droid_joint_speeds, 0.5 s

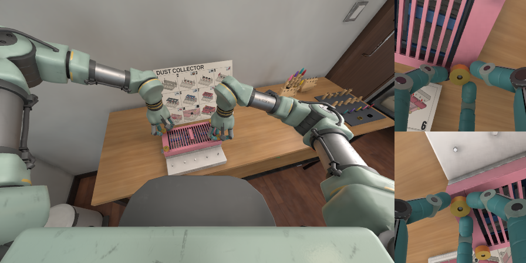R joints 73 28 -75 110 -147 127 160, 452 -98 104, 0 0 -100, 60 80 0, 25, tips 0 -21 146, 17 7 144, -15 17 145. L joints 110 28 -128 104 -98 69 -157, 488 160 103, 1 0 -100, -90 43 -1, 26, tips 0 21 145, 13 -18 145, -19 2 144. Torso joints 342. Base. Head 0 52. Camera 102 0 589, 61 0 -79, 0 -100 0

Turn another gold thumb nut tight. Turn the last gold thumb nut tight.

[0.00, 0.00, 0.00, 0.00, 0.00, 0.00, 0.00, 0.74, 0.000, -0.003, 0.001, 0.005, 0.006, 0.004, -0.005, -0.006, 0.001, 0.00, 0.00, 0.00, 0.00, 0.00, 0.00, 0.06, 0.74, 0.000, 0.001, 0.001, 0.009, 0.010, 0.000, 0.001, -0.017, 0.003, 0.000, 0.000, 0.000, 0.000, 0.00, 0.00]
